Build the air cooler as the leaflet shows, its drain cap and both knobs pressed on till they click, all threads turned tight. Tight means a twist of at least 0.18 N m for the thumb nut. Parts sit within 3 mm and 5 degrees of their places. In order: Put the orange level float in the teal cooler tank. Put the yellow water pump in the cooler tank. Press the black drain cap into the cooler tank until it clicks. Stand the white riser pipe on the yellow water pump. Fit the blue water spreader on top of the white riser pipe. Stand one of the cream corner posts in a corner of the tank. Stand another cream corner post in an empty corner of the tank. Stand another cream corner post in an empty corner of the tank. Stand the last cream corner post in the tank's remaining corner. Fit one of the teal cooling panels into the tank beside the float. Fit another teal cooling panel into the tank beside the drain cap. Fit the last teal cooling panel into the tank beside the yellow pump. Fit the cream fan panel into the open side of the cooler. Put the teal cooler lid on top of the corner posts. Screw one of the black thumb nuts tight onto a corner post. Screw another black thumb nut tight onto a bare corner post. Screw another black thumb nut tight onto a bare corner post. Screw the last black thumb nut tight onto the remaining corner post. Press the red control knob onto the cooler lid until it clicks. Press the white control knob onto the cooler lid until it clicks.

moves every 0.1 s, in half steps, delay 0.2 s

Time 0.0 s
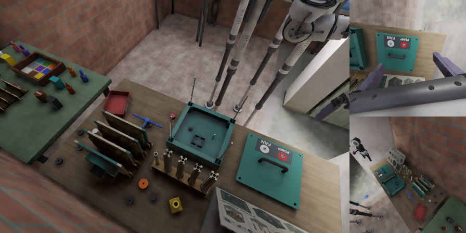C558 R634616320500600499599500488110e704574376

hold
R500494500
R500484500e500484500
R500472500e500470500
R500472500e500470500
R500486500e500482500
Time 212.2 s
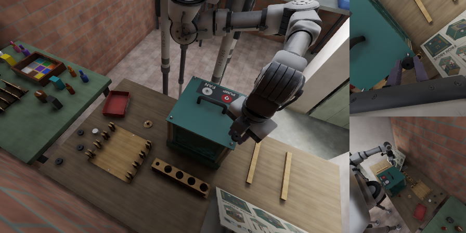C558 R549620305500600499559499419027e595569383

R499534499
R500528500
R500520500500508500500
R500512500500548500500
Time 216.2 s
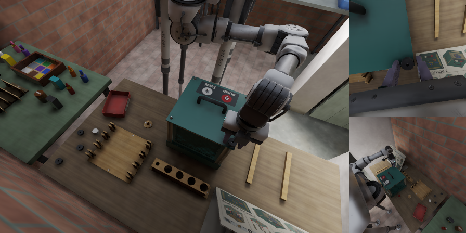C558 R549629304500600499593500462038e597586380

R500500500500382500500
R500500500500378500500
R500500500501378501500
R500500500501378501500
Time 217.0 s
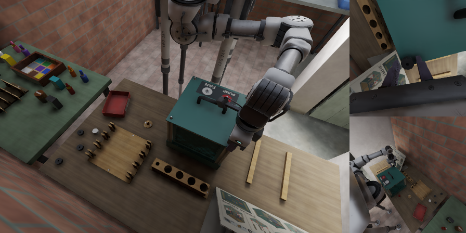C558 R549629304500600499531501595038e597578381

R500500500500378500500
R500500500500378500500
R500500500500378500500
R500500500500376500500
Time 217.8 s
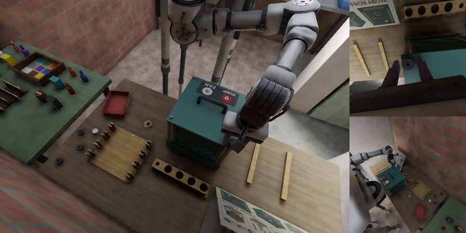C558 R549629304500600499401501512038e595566383

R500500500500378500500e500496503
R500500500500376500500
R500500500500376500500e497490503
R500500500500378500500e501504501
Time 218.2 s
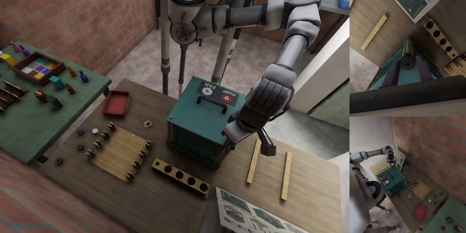C558 R549629304500600499428500431038e594563383

R500500500500378500500
R500500500500386500484e500498500
R500500500500426500500
R500500500500470500500
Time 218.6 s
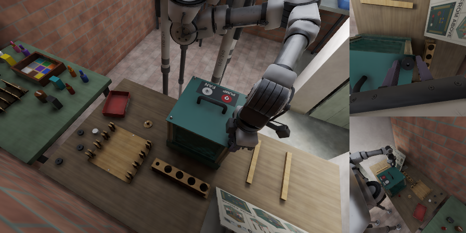C558 R549629304500600499505499400038e593562384

R500500500
hold
hold
hold
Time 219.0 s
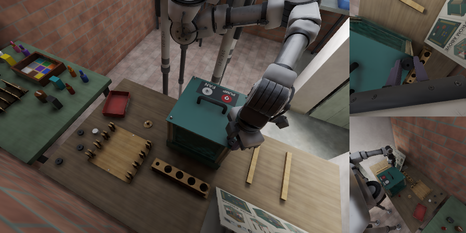C558 R549629304500600499519499402027e593562384

R500500500500500500493
R500500500500500500504
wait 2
R500500500500550500500
R500500500500600500500e510534496
R500500500500622500500
R499500501500622500500
R499500501500622500500
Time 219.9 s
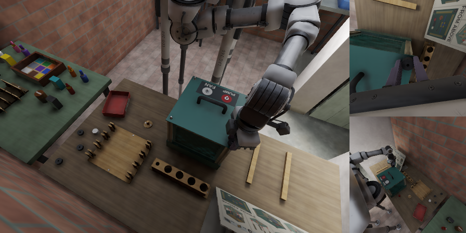C558 R549629304500600499474499404027e595567383

R499500501500622500500
R500500503500624500500
R500500503500624500500
R500500503500624500500
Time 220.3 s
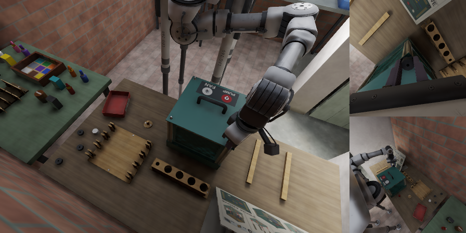C558 R549629304500600499409500459027e596573382

R501500501500622500500
R501500501500622500500
R501500501500624500500
R503500503500624500500e503528497
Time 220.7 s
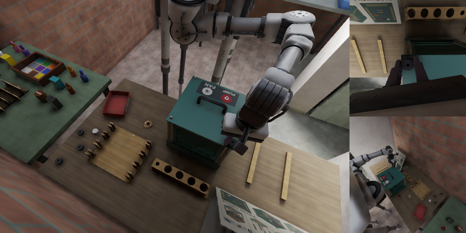C558 R548629304500600499410501544027e597578381

R503500503500622500500
R504500502500622500500
R503500500500624500500
R503498500500624500500
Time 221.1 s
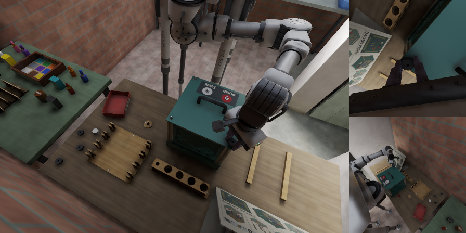C558 R548629304500600499478501597027e597583381

R503498500500622500500
R503498500499622499500e499486501
R504498499499622499500
R504498499499624499500
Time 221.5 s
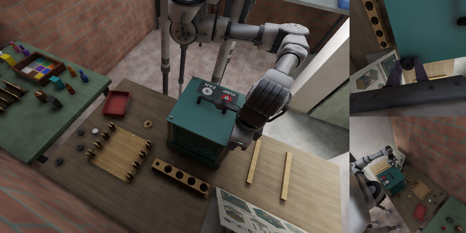C558 R548629304500600499561501579027e597584380

R503498497500624500500
R501498499500622500500
R501498499497614500511
R501498499497574500500
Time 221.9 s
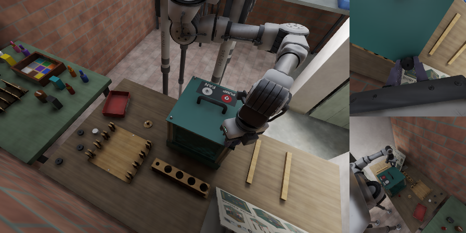C558 R549629305500600500600500502027e597586380

R501498499500530500500
R500500500500506500500
hold
hold
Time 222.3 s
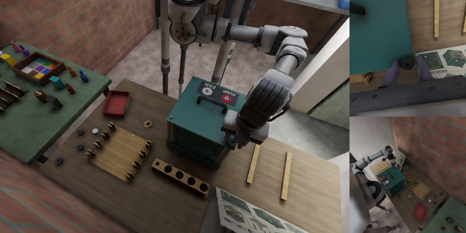C558 R549629304500600499591500459038e597587380

hold
hold
hold
R499500499500450500500
R499502499500402500500
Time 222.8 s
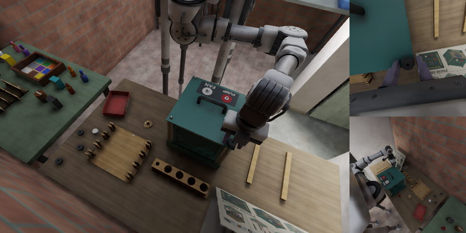C558 R549629304500600499592499462038e597587380

R500502500500380500500
R501500501500378500500
R500498500501376501500
R500500500501376501500
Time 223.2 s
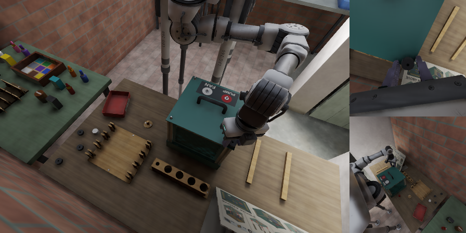C558 R549629304501600499594500534038e597584381

R500500500500378500500
R500500500500378500500
R500500500500376500500
R500500500500376500500
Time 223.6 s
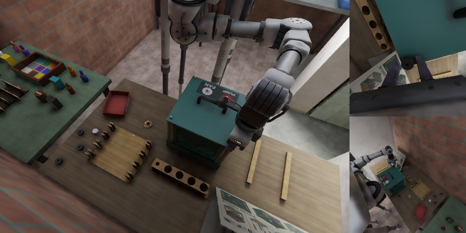C558 R549629304500600499522501598038e597580381

R500500500500378500500
R500498500500378500500
R500500500500376500500
R500500500500376500500
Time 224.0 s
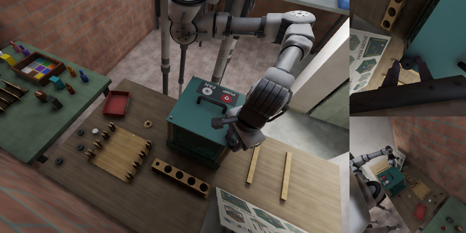C558 R549629304500600499448501585038e596575382

R500500500500378500500
R500500500500378500500
R500500500500376500500
R500500500500376500500
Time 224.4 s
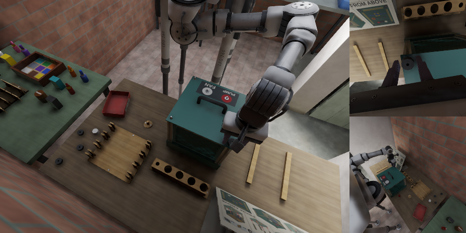C558 R549629304500600499401500513038e595569383

R500500500500378500500
R500500500500378500500e493476504
R500500500500376500500e501502501
R500500500500376500500
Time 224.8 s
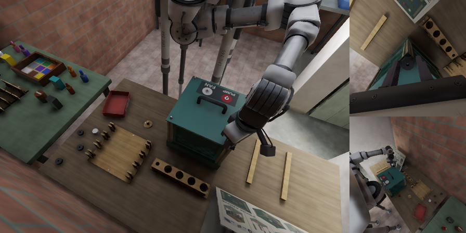C558 R549629304500600499427500432038e593562383

R500500500500378500500e503506500
R500500500500386500484e503508500
R500500500500426500500
R500500500500470500500
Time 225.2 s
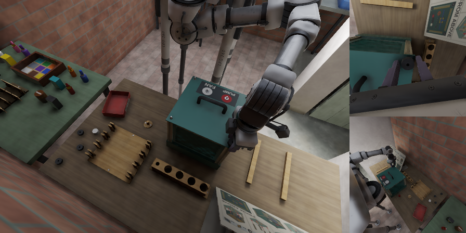C558 R549629304500600499505499400038e594563383

hold
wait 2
R500500500500500500495
hold
hold
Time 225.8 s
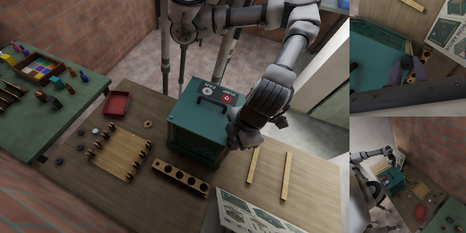C558 R549629304500600499518499402025e594563383

R500500500500550500500
R500500500500598500500
R500500500500622500500
R500500500500622500500
R500500500500622500500
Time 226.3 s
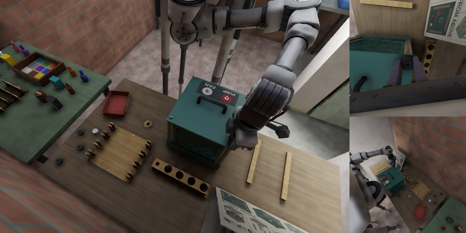C558 R549629304500600499463499407025e595567383

R500500500500624500500
R500500500500624500500
R500500500500622500500e506534495
R500500500500622500500
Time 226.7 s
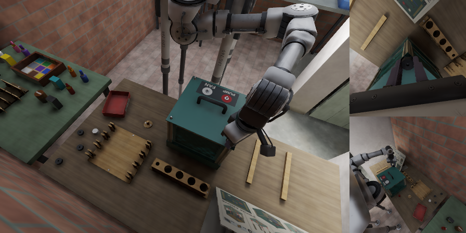C558 R549629304500600499405500470025e596573382

R500498500499624501500
R500498500499624501500
R500498500500624500500
R500498500500624500500
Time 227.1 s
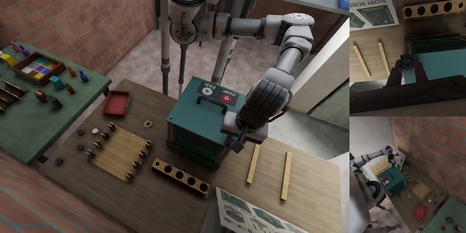C558 R548629304500600499416501554025e597579381

R500498500500622500500
R500498500500622500500
R500498500500624500500
R500498500500624500500
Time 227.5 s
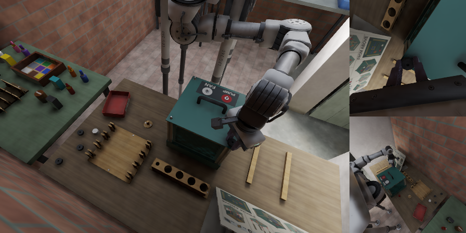C558 R548629304500600499489501599025e597582380

R500498500500624500500
R500498500500622500500e500488503
R500498500500622500500
R501498499500624500500
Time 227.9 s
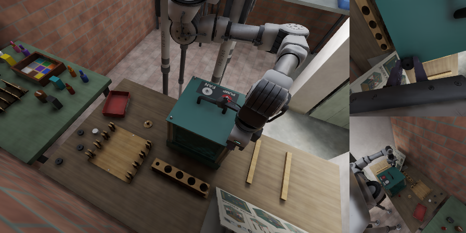C558 R548629304500600499577500563025e597584380

R501498499500624500500
R500498500500624500500
R500498500500614500513
R500498500500574500500
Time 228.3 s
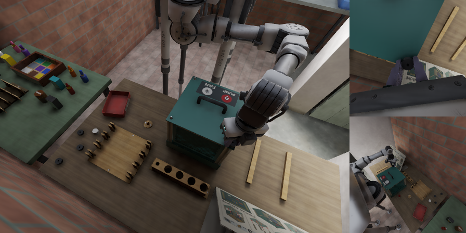C558 R549629304500600499598499480025e597586380

R500498500500530500500
hold
hold
hold
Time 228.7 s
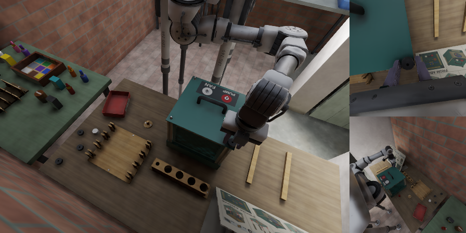C558 R549629304500600499591499459038e597587380

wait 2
R500500500500452500500
R500502500500402500500
R500502500500378500500
R500500500500378500500
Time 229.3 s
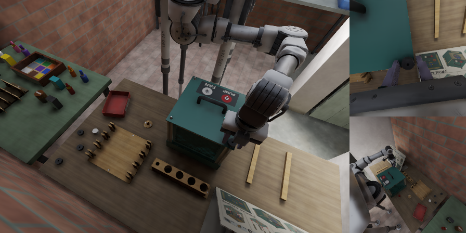C558 R548629304500600499600499491038e597586380

R500500500500378500500
R500500500501376501500
R500500500500376500500
R500500500500376500500
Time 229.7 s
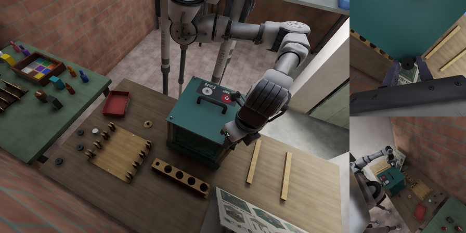C558 R548629304501600499578500563038e597582381

R500500500500378500500
R500500500500378500500
R500500500500378500500
R500498500500376500500
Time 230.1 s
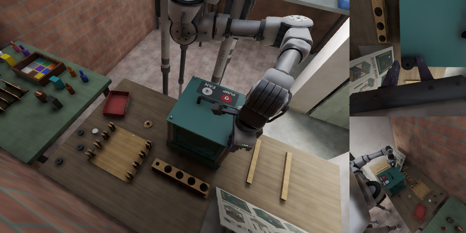C558 R549629304500600500500500600038e597577381

R500500500500376500500
R500500500500376500500
R500500500500378500500
R500500500500378500500
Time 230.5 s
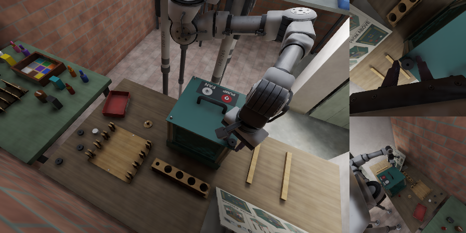C558 R549629304500600500416500554038e596572382

R500500500500378500500
R500500500500376500500
R501500501500376500500
R500498500500378500500e494480503
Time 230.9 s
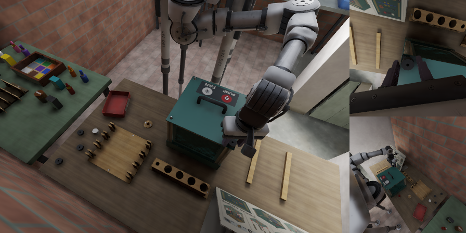C558 R549629304500600500402500480038e594565383

R500500500500378500500e501506499
R500500500500376500500
R500500500500376500500e500506497
R500498500501386499484e501506499
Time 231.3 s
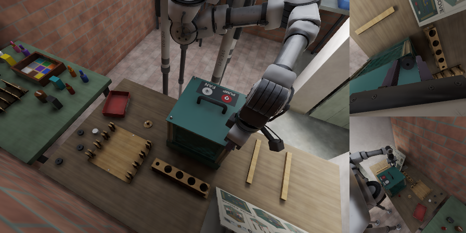C558 R549629304500600499453499412038e594563384

R500500500500426500500
R500500500500470500500
hold
hold
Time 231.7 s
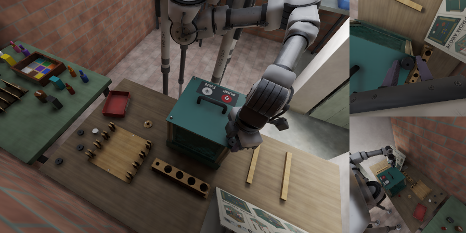C558 R549629304500600499518499402027e594563384

hold
R500500500500500500493
R500500500500500500504
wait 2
R500500500500550500500
R500500500500598500500
R500500500500622500500
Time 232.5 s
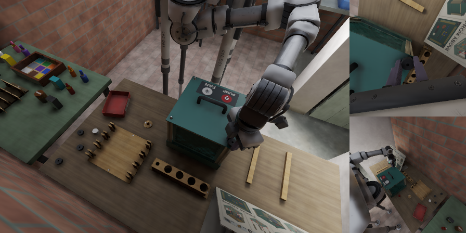C558 R549629304500600499506499400026e594564383

R499500501500622500500
R499500501500624500500
R499500501500624500500
R500500500500624500500
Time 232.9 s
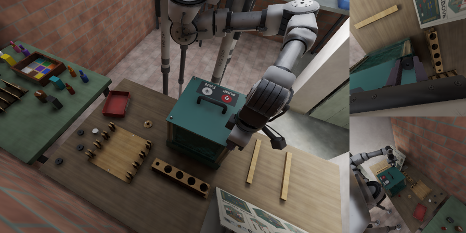C558 R549629304500600499427499432026e595570383

R500500500500622500500
R500500500500622500500e506530497
R500500500500624500500
R500500500500624500500
